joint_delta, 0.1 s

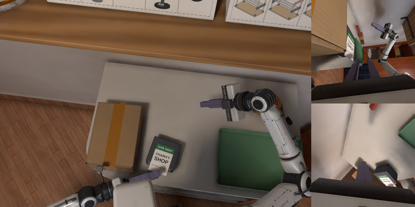R joints 39 64 -19 102 96 -81 105, 508 -299 196, 36 54 -76, -89 -3 -45, 0. L joints 33 53 -77 133 77 -8 56, 285 -64 132, 15 -98 -16, 2 -16 99, 30. Torso joints 303. Base. Camera 124 -26 1239, 37 -8 -92, -19 -98 1

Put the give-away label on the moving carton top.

R518463481585467516482500 L499500501500499499501500 B500500500
